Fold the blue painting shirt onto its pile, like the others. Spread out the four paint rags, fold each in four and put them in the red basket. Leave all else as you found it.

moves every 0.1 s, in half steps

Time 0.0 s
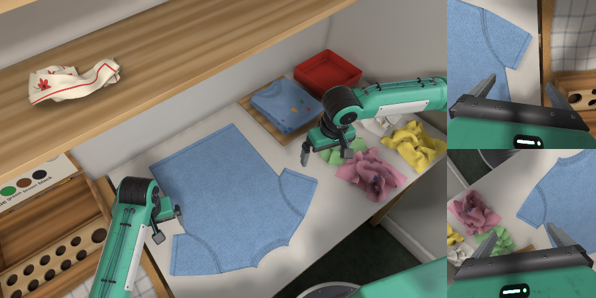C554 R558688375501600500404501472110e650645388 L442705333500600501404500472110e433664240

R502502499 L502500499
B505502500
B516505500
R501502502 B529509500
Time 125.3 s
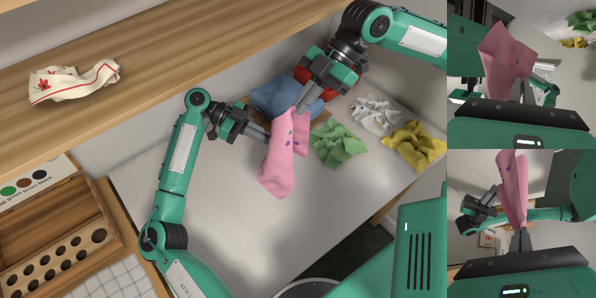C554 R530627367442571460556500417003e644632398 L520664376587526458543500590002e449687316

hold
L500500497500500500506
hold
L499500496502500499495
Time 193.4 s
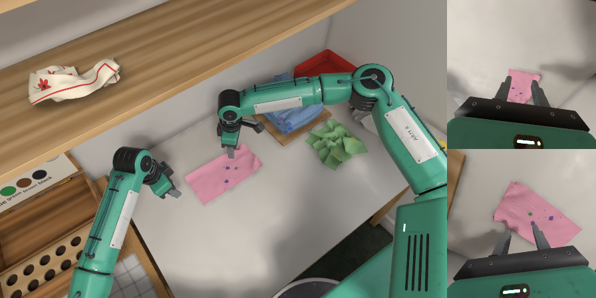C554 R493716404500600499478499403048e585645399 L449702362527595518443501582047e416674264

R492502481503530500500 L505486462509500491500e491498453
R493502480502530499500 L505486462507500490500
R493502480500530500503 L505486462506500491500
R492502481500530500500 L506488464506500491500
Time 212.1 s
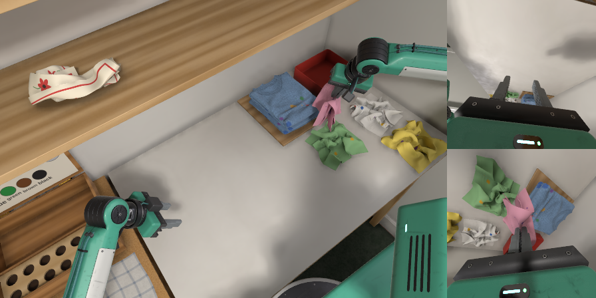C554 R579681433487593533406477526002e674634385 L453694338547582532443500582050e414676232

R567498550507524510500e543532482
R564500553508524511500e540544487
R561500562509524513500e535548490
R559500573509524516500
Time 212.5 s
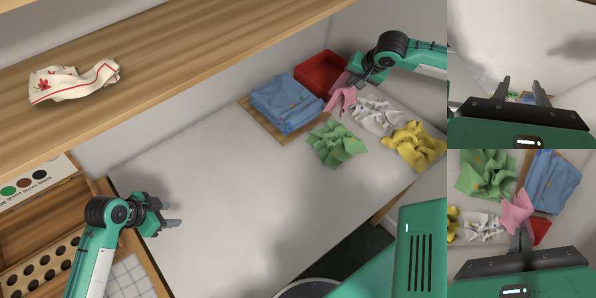C554 R591680443485590540413469538002e683643381 L453694338547582532443500582050e414676232

R554500584509524516500
R548500589509524516500
R539500590509524516500
R532500590510524517500e492496506
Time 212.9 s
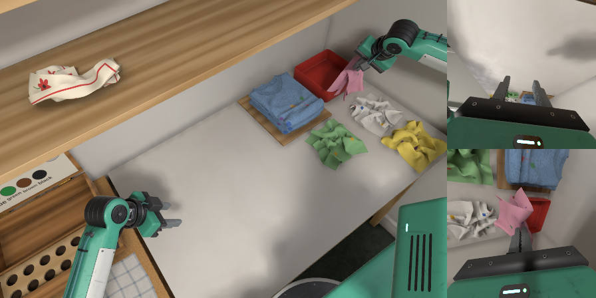C554 R603681465482585549427455552002e686648380 L453694338547582532443500582050e414676232

R520500587510524517500
R510498584509522516500
R496500574508520514500
R484502568508516514500
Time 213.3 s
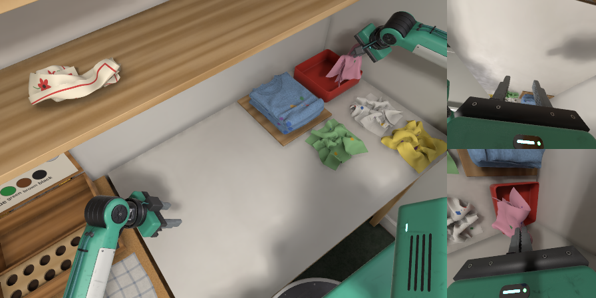C554 R605681480481581555440446559002e681647384 L453694338547582532443500582050e414676232

R475506565508512511500
R470508568505510511500e445484534
R462512571505508511500e436484538
R457514574505508511500e428492541
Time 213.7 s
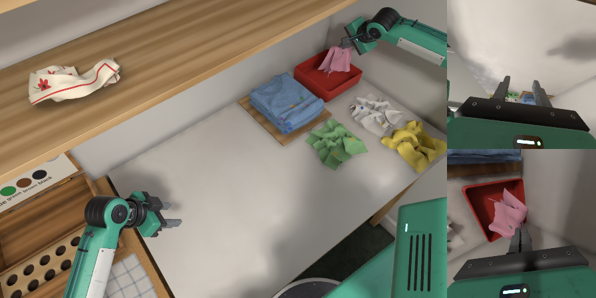C554 R599682495479577560449439561002e671644391 L453694338547582532443500582050e414676232

R454516574505508511500e424500541
R455516568504506509500e423502537
R462512554505504507500
R471508535503504505500
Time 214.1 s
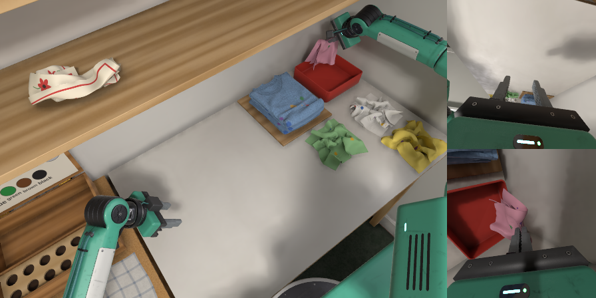C554 R590686511478574563457434562002e657645398 L453694338547582532443500582050e414676232

R484504516502502503500
hold
R500500497
hold
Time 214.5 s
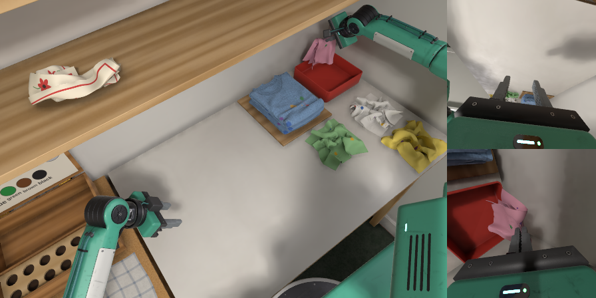C554 R588686512477573564458433561002e654645399 L453694338547582532443500582050e414676232

hold
hold
hold
R499500496
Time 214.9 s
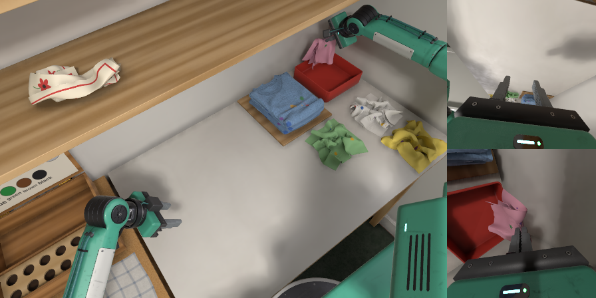C554 R588686512477573564458433561002e654645399 L453694338547582532443500582050e414676232

hold
hold
R502500499
hold
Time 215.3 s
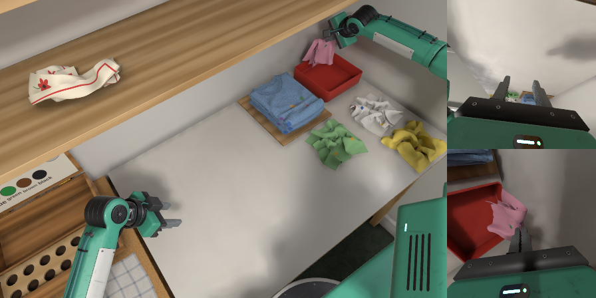C554 R588686512477573564458433561002e654645399 L453694338547582532443500582050e414676232

hold
hold
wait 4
R510498483500498500500
R520496466499496498500
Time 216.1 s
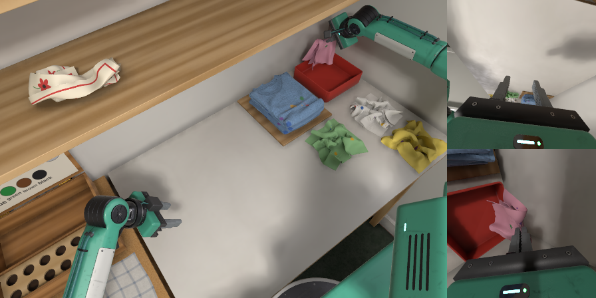C554 R588686511477573564457433561002e655645399 L453694338547582532443500582050e414676232

R534492447497494495500
R541488434495492493500e558492471
R546490426494492492500e562494466
R546492426493490490500e561500464
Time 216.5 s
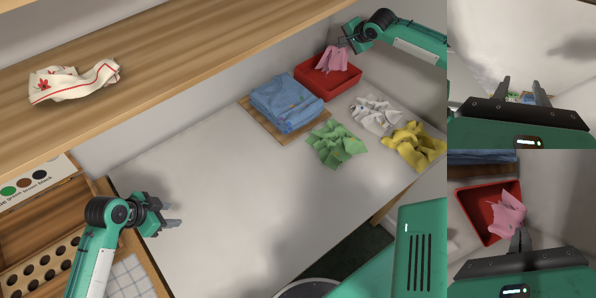C554 R598684497477577560450438560002e669645392 L453694338547582532443500582050e414676232

R542496428495490489500e556510468
R539498431495488489500e550512470
R535500431491486487500e539506472
R529502433488482486500
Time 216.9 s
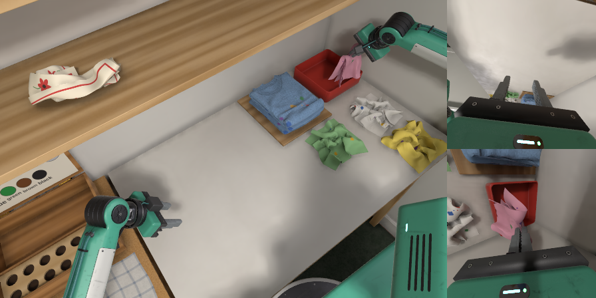C554 R606683482479581554439446558002e680647385 L453694338547582532443500582050e414676232

R520506432486478483500
R512508428487478482500
R506508425486478480500
R500508424485476482500
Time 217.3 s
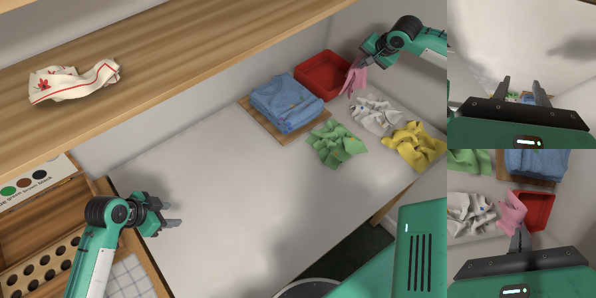C554 R608685467482589542424460552002e686650381 L453694338547582532443500582050e414676232

R494510426485476482500
R490510426487476482500e499490498
R485508430487478482500e494484502
R483506434486478483500e487482506
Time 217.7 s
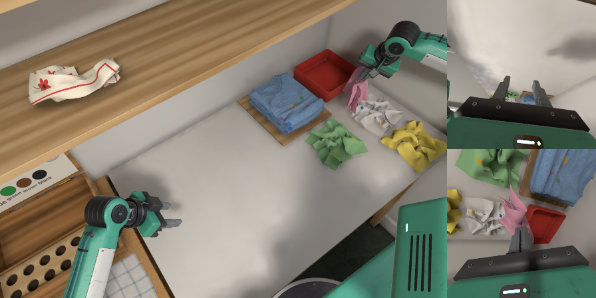C554 R605686452488594531412475541002e687649380 L453694338547582532443500582050e414676232

R479508439486476483500
R475508444487474485500
R470506448489472488500
R467504450490472493500
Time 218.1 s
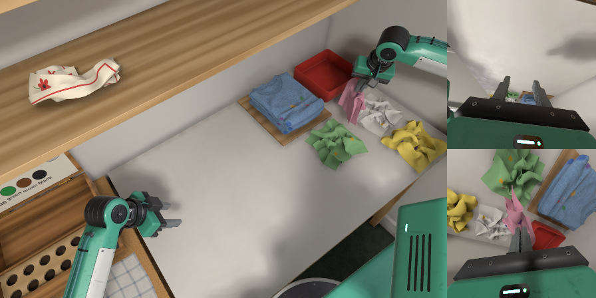C554 R600688441493598520404488525002e684646381 L453694338547582532443500582050e414676232

R465502451491472494500
R463502451491472494500
R460504450490470493500e472474515
R460504450490470493500e467472516
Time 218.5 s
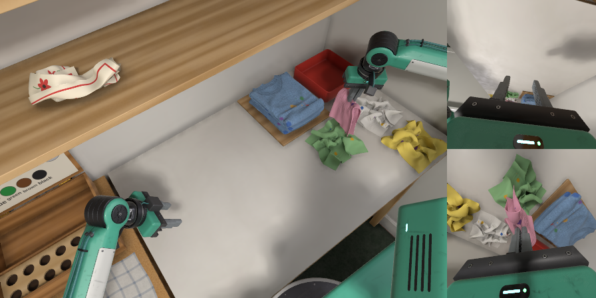C554 R591688431494599512400494504002e680643384 L453694338547582532443500582050e414676232

R457502450491470494500e466476517
R454504449491470494500e461474518
R453504450490470493500e456474521
R451504449490470493500e452476522
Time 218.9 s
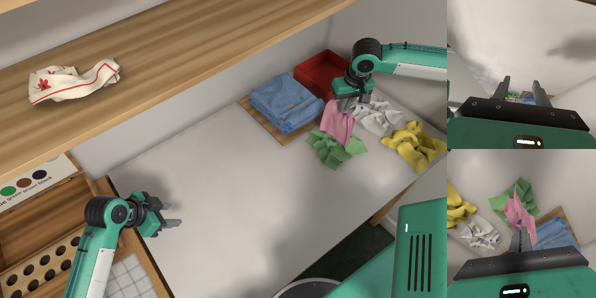C554 R581689420498600504402498482002e672638388 L453694338547582532443500582050e414676232

R450506450493472493500e451476520
R449508448495472493500
R445512446499472496500
R442518446502472496500
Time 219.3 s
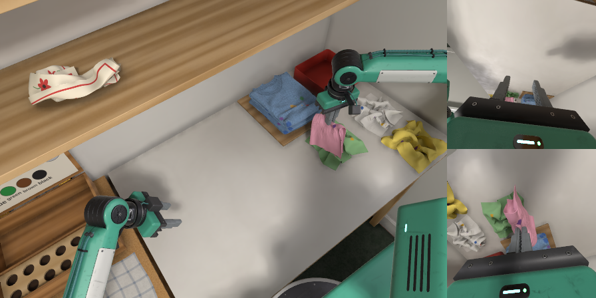C554 R569691409502600501407502462002e662634392 L453694338547582532443500582050e414676232

R439526445502472496500e435476519
R437528446501474494500
R440532449503478493500
R444538452504482495500
